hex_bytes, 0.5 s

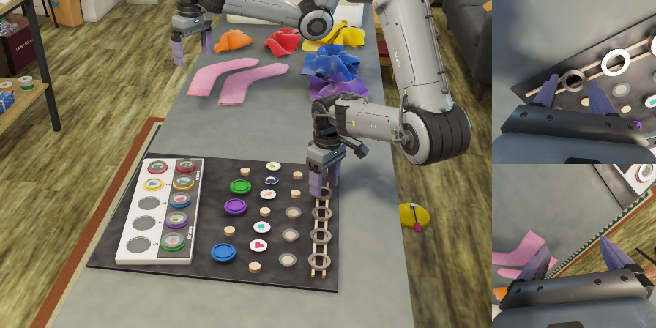R -156 622 1484, 0 100 0, -69 0 -73, 94. L 187 812 1115, 0 100 0, -71 0 -70, 58. Base. Camera 859, 0 56 83, 100 1 0

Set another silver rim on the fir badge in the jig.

8008008008008008000008028028A080080080060B800800800
